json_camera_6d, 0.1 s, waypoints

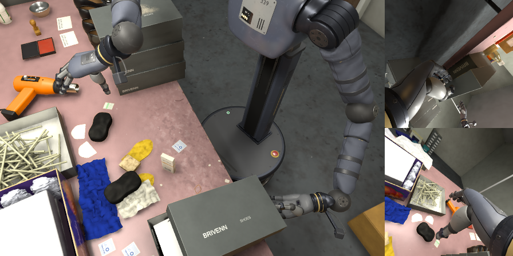R -300 -105 785, -26 48 84, -95 0 -30, 96, tips 15 -13 123, 21 106 124, 4 106 125, -13 107 122, -28 104 102. L 253 253 884, -86 -25 -45, 51 -51 -69, 12, tips 16 -36 122, 21 -62 124, 4 -64 125, -12 -65 122, -28 -67 110. Camera 1678, 1 -57 -82
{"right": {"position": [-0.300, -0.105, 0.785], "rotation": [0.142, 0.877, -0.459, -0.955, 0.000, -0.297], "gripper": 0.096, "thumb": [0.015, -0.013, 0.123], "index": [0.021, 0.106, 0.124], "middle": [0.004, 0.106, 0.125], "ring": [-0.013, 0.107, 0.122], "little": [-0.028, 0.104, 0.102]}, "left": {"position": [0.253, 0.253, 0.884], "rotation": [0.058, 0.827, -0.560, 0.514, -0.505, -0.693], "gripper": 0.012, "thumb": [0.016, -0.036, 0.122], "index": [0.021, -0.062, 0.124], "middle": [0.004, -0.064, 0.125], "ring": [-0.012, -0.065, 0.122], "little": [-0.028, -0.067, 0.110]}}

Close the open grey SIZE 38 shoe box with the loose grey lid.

{"right": {"position": [-0.300, -0.106, 0.785], "rotation": [0.144, 0.876, -0.461, -0.957, 0.005, -0.290], "gripper": 0.096, "thumb": [0.015, -0.012, 0.123], "index": [0.021, 0.106, 0.124], "middle": [0.004, 0.106, 0.125], "ring": [-0.013, 0.107, 0.122], "little": [-0.028, 0.104, 0.102]}, "left": {"position": [0.250, 0.248, 0.883], "rotation": [0.058, 0.826, -0.560, 0.506, -0.508, -0.697], "gripper": 0.020, "thumb": [0.015, -0.029, 0.124], "index": [0.021, -0.064, 0.125], "middle": [0.004, -0.064, 0.125], "ring": [-0.012, -0.065, 0.122], "little": [-0.028, -0.067, 0.110]}}
